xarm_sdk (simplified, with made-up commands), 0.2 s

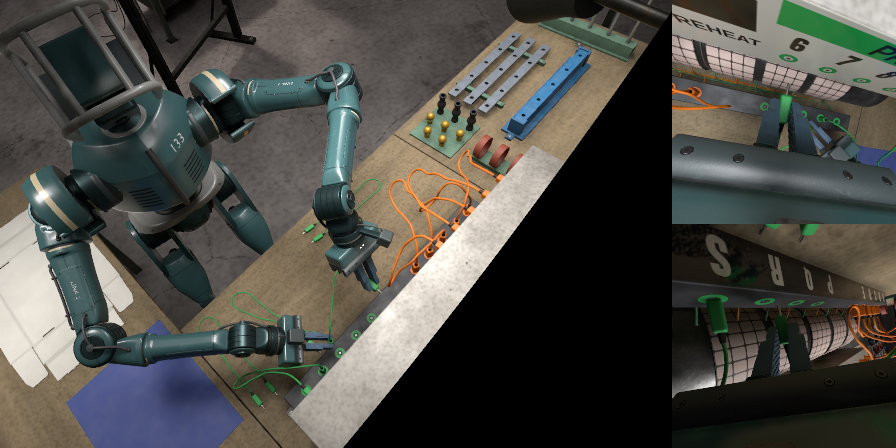R 597 55 99, 49 71 -50, -82 57 0, 11. L 616 185 302, 48 -5 -87, 11 -99 11, 11. Base. Camera 878 -32 1134, -43 26 -86, 65 76 -9
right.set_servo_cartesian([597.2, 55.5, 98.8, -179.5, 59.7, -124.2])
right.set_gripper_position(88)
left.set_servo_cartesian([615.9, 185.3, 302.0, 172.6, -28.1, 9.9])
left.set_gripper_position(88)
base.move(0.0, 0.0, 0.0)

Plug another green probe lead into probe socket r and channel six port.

right.set_servo_cartesian([616.2, 56.9, 99.8, -179.6, 59.8, -124.6])
right.set_gripper_position(3)
left.set_servo_cartesian([638.2, 186.9, 275.9, 178.6, -30.0, 6.5])
left.set_gripper_position(3)
base.move(0.0, -0.1, 0.0)
